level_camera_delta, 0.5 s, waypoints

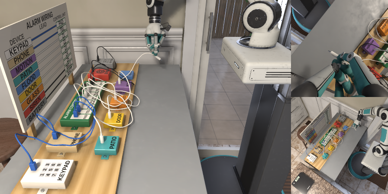R 43 396 1151, 0 94 -34, -96 9 25, 17, tips 0 32 87, 5 -4 143, -6 -10 126, -5 4 143, 18 4 103. Base. Camera 1377, -1 49 87, 100 1 0

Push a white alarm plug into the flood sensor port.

R407479503482504576505t500496513i490507492m494492486r510492491l502502490 B500500500
